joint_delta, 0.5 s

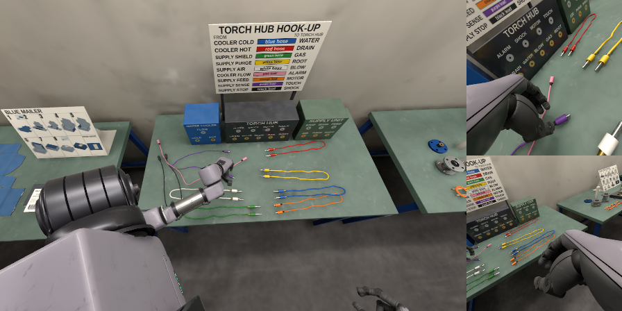R joints 0 42 123 76 -75 28, 422 -243 278, -29 63 -72, 95 27 -14, 22, tips 15 28 124, 22 66 125, 5 66 125, -11 40 66, -27 38 60. L joints -23 7 108 -17 -54 47, 352 354 54, 6 -4 -100, -82 -57 -2, 23, tips 15 -28 124, 22 -65 125, 5 -66 125, -11 -40 66, -27 -38 59. Torso joints 632. Base. Head 58 62. Camera 194 54 876, 25 40 -88, 85 -53 0

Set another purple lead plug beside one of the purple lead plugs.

R500501500501500500499t500500500i500500500m500499500r500500499l500500499 L505497478501521492501t500500500i500500500m500500500r500500500l500500500
